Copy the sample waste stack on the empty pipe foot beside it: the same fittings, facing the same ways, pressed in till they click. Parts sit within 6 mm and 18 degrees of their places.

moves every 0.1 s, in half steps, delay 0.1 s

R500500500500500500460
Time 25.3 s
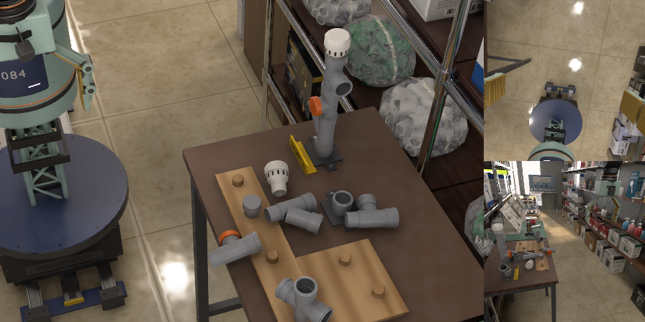C546 R411743513500600500405500468176e380582598

R508504501500498500460
R523510503500494500460
R543518506500492502500
R560526510502490502500
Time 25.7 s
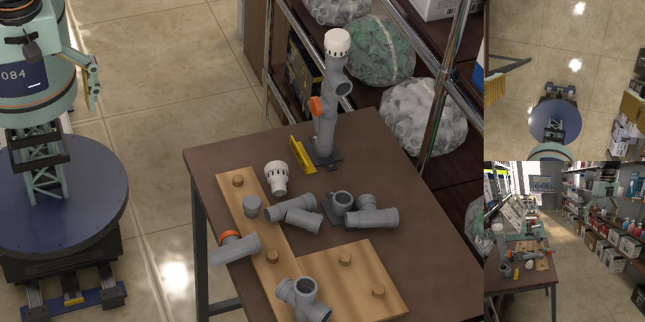C546 R414745513500600500406500465176e382582597

R581534513502486502500
R597540514502480502460
R610540519503474504464
R614538518503470504500
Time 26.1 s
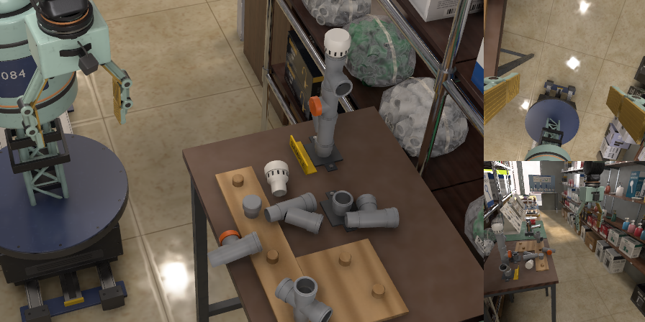C546 R433752516496600502412497453134e393587591

R614536518505462503500
R616536518507456505500
R617534516507450507500
R619530515507442509500
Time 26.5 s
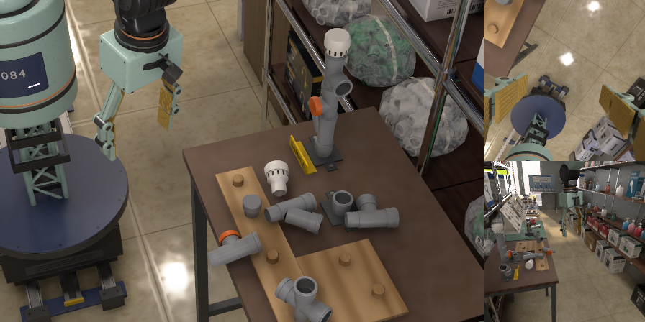C546 R459760520488599504430494429120e412595586

R619530513508436511500
R621532511508434513500
R618534507508436515500
R616536506506438515500
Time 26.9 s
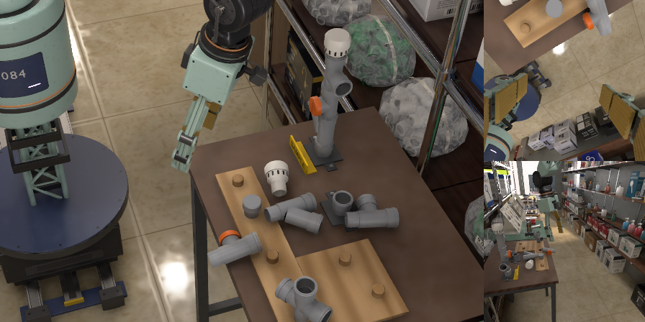C546 R485767522475597501473494404120e436608583

R617542501504442514500
R615544500504448514500
R613550498504456512500
R611556496501462510500
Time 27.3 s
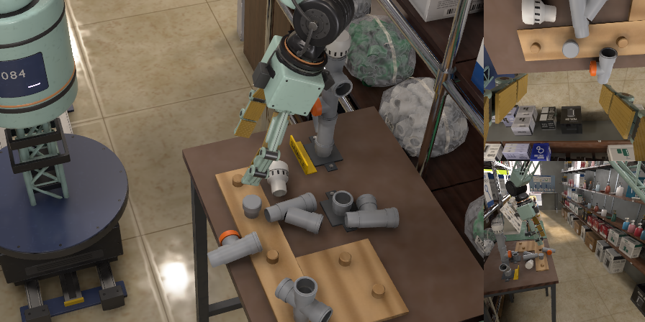C546 R508774522465593495511499401120e460627583

R604558495499470506500
R602562494499476504500
R590560493498480502500
R578558493498486500500
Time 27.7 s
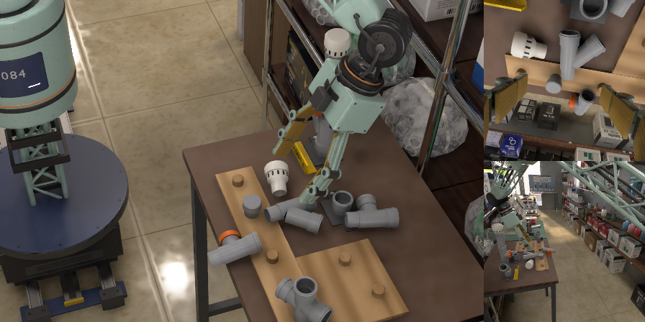C546 R534788521459590488536504407120e479649583

R558548494498490500500
R539540492498490498500
R520524495
R505508495497498496500
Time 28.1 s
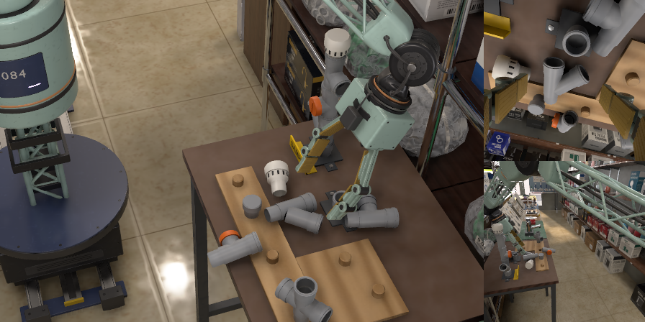C546 R545798520457589486542506410120e490666583

hold
hold
hold
hold
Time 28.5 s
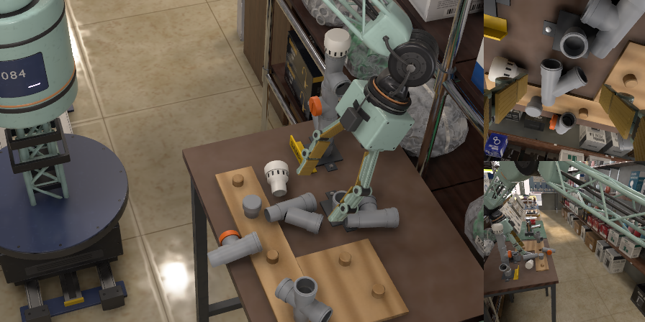C546 R546799520458590484543504410120e490666583

R493514497502500498500
R487530494506502497500
R482538490508504497500
R483536492506504497500
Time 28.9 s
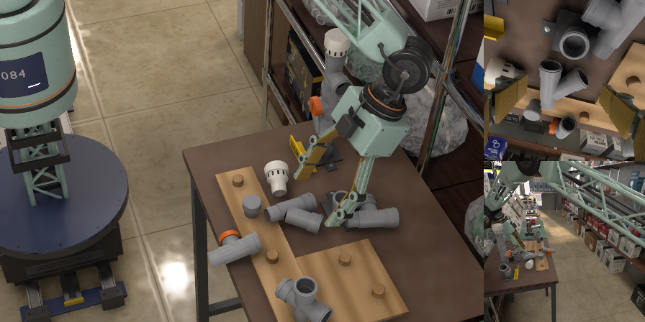C546 R544803519460590487542506410120e489667582

R483536494
R483538496502500498500
R487532496
R492520497
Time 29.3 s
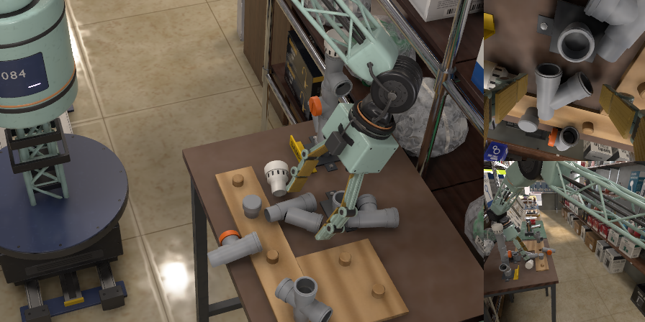C546 R540811518460591489541507409120e489670578

R496510499
hold
hold
hold
R500500500500500500460
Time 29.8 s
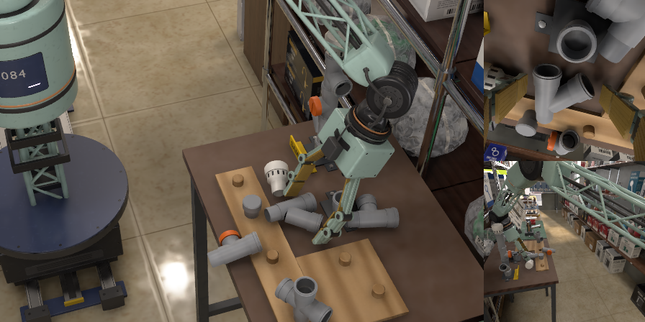C546 R539813517461591489541507409120e488670577

R500500500500500500460
R500500500500500500460
hold
R500500500500500500460
R500500500500500500460
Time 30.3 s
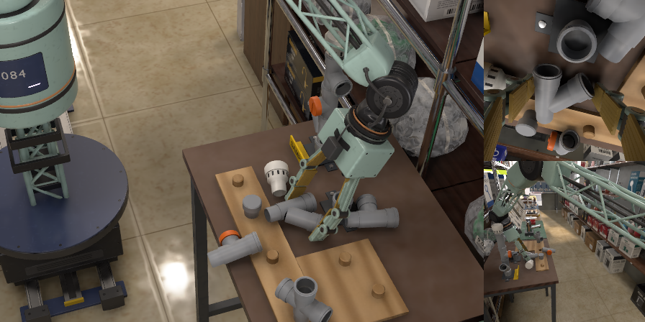C546 R539813517461591489541507409095e488670577

R500500500500500500490
R500500500500500500490
R500500500500500500490
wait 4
R500484500
R500466500
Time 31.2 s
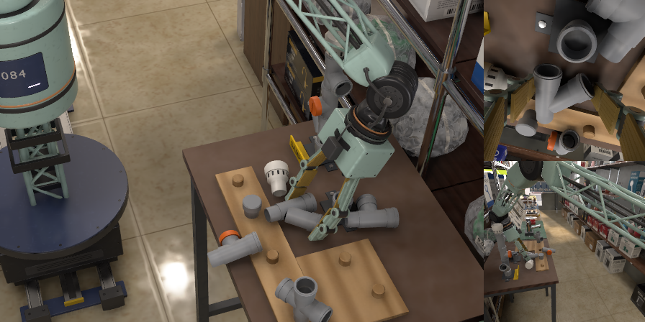C546 R539813517461591489541507409094e488670577

R504444497501500496500
R507430495507500489500
R517422492515500476500
R527426488525498460500
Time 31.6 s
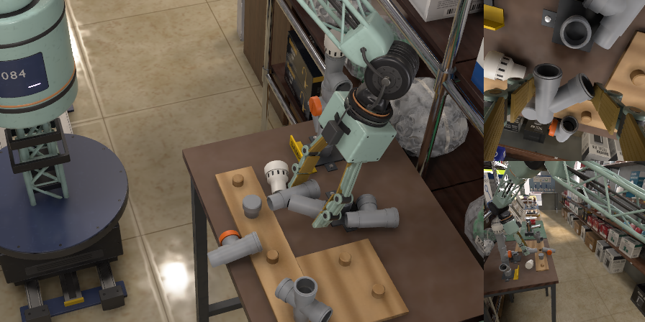C546 R541800517467594491543507410094e484662578

R531440488529498449500
R531456492533500445500
R527468494533500445500
R525476494531498445500
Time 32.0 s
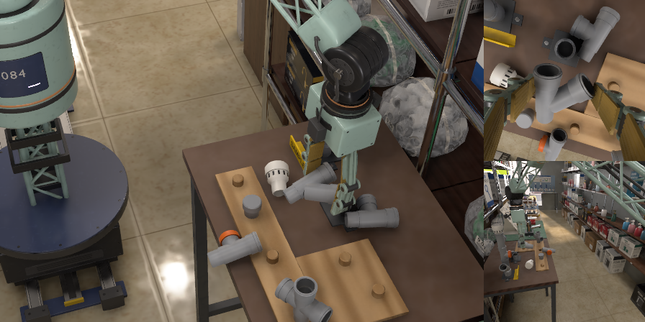C546 R547788515500600509547508412094e469646572

R522480497529498447500
R522484499529500447500
R520488499529500449500
R520492499529498449500
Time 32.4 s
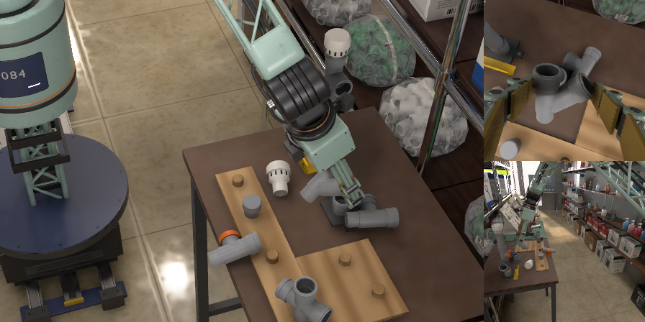C546 R552785515531592525550507414094e456640562

R518494501529498447500
R519496503531498445500
R519500505531498447500
R521508507529498447500
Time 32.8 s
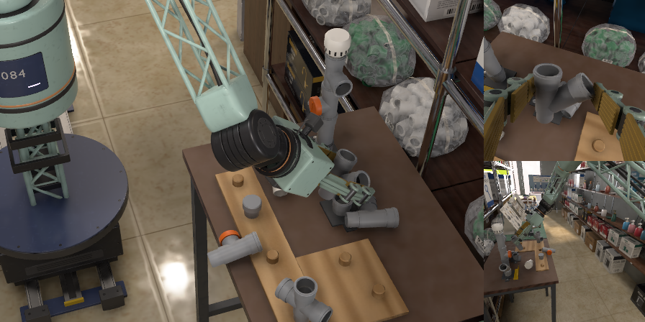C546 R556783516560569541554504416094e448647549

R516516510526498454500
R509528509521500463500
R503526506515500476500
R500516502
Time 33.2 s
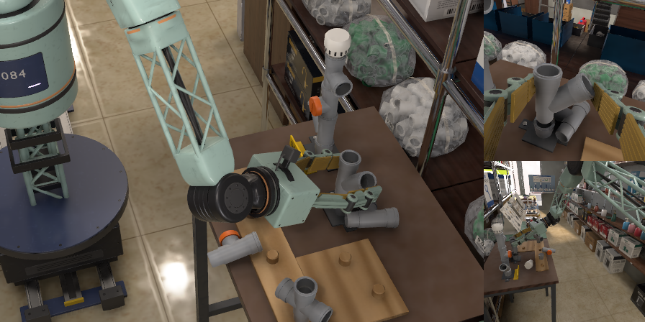C546 R559787517577537552556500417094e448664537

hold
hold
hold
R500502500
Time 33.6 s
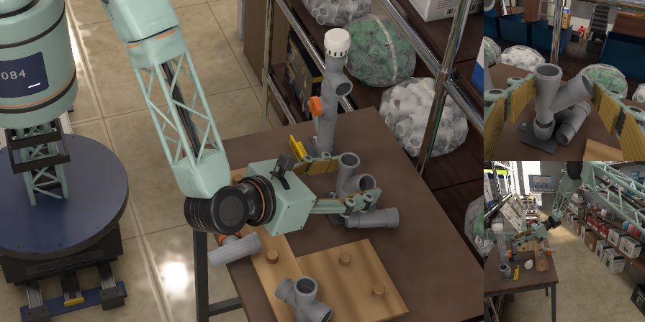C546 R559788517578534552555500417094e448669535

R502508500500496500500
R502512502500494500500
R502512500
R500510500
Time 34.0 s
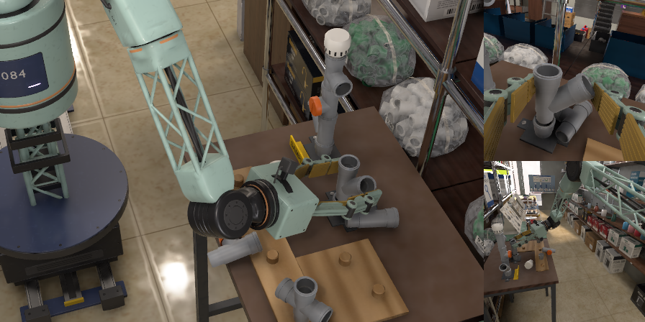C546 R560789518577534554558500418094e449671534

R498510500
R500512500
R500512500
R500510500
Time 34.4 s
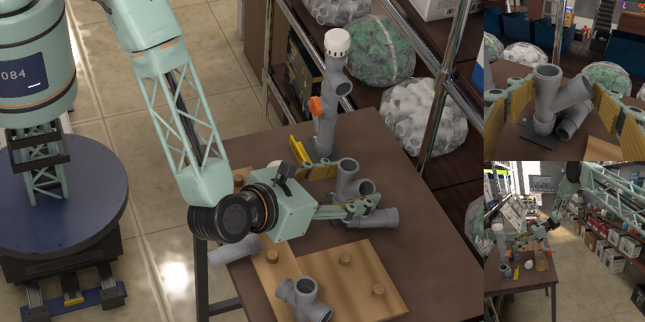C546 R560792518577534554558500418094e449673533

R500508500
R500510500
R500512500
R500512500
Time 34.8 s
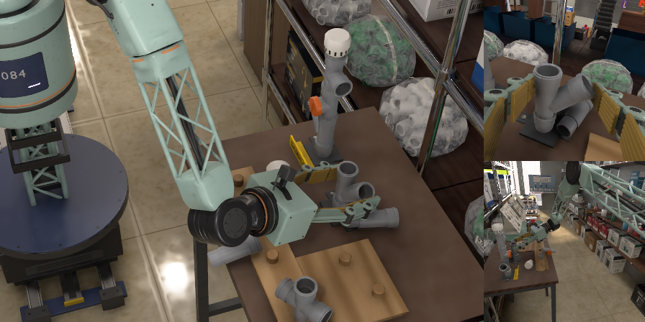C546 R560794518577534554558500418094e450675533

R500510500
hold
hold
R500500500500500500523
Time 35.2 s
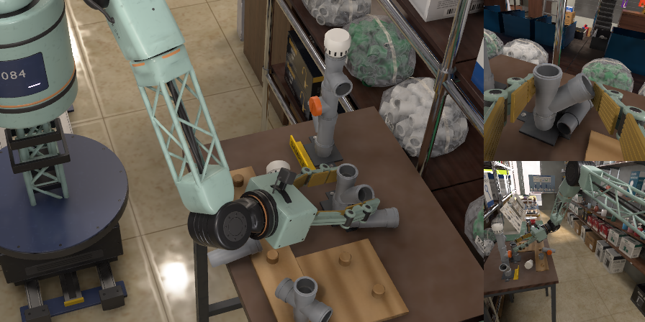C546 R560796518577534554558500418094e450676532

hold
hold
hold
hold
